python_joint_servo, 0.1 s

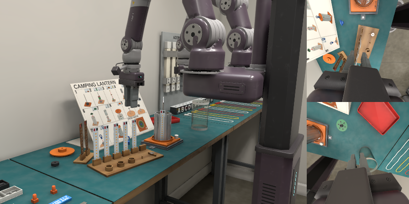R joints 18 22 30 104 0 25 -48, 389 -297 217, -1 1 -100, 50 -87 -1, 14. L joints -7 18 33 112 0 16 -93, 367 150 205, 0 0 -100, -98 18 0, 23. Torso joints 812. Base. Camera -304 978 407, 56 -81 -18, -82 -57 2
right.servo_j([0.318, 0.377, 0.528, 1.815, 0.005, 0.434, -0.842])
right.gripper.move(0.014)
left.servo_j([-0.127, 0.317, 0.580, 1.951, 0.001, 0.287, -1.624])
left.gripper.move(0.023)
torso.move(0.812)
base.move(0.000, 0.000, 0.000)

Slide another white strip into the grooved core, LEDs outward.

right.servo_j([0.319, 0.377, 0.527, 1.814, 0.006, 0.435, -0.843])
left.servo_j([-0.133, 0.330, 0.596, 1.950, 0.000, 0.260, -1.618])
